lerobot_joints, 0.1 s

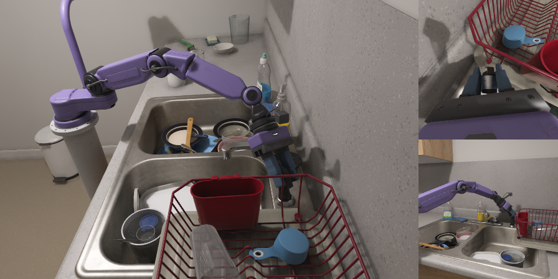R joints -2 28 66 43 -44 40 -128, 688 -371 236, 32 -65 -69, -81 -57 17, 33. Camera 573 -930 756, -8 81 -57, 100 4 -9
{"j1.pos": -2.4, "j2.pos": 28.2, "j3.pos": 66.3, "j4.pos": 42.9, "j5.pos": -44.4, "j6.pos": 40.1, "j7.pos": -128.2, "grip.pos": 35}

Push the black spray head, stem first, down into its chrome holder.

{"j1.pos": -1.4, "j2.pos": 27.0, "j3.pos": 67.3, "j4.pos": 42.5, "j5.pos": -43.7, "j6.pos": 40.8, "j7.pos": -129.8, "grip.pos": 0}
